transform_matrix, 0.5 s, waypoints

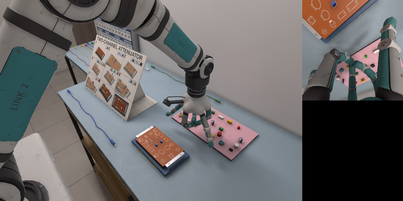R 621 9 872, 0 0 -100, 100 -2 0, 3, tips 0 -9 133, 105 -34 136, 7 8 134, -7 7 133, -106 -35 134. Base. Camera 195 -317 1403, 47 64 -61, 77 -63 -7
matrix: 0.015 1.000 0.002 0.621 1.000 -0.015 -0.002 0.009 -0.001 0.002 -1.000 0.872; gripper: 0.003; thumb: 0.000 -0.009 0.133; index: 0.105 -0.034 0.136; middle: 0.007 0.008 0.134; ring: -0.007 0.007 0.133; little: -0.106 -0.035 0.134
base: 0.000 0.000 0.000

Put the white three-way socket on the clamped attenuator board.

matrix: 0.016 1.000 -0.005 0.519 1.000 -0.016 0.003 0.097 0.003 -0.005 -1.000 0.867; gripper: 0.000; thumb: 0.000 -0.006 0.131; index: 0.109 -0.035 0.132; middle: 0.005 0.007 0.132; ring: -0.005 0.006 0.133; little: -0.106 -0.035 0.135
